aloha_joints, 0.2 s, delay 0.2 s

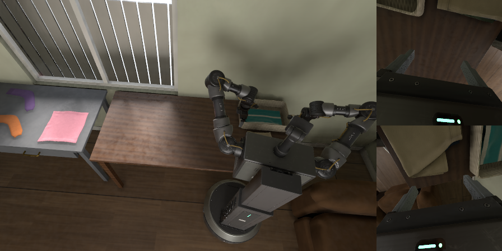R joints 126 30 -111 132 -68 21 91, 403 -196 251, 1 -1 -100, 98 18 1, 107. L joints 124 29 -109 131 -69 21 -68, 404 185 252, 0 0 -100, -98 -17 0, 110. Torso joints 686. Base. Camera -539 368 1408, 56 12 -82, 25 -97 4
[2.170, 0.498, -1.899, 2.289, -1.201, 0.374, -1.191, 1.00, 2.194, 0.518, -1.935, 2.307, -1.187, 0.365, 1.583, 0.98, 0.686, 0.000, 0.000, 0.000]

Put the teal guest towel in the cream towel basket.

done
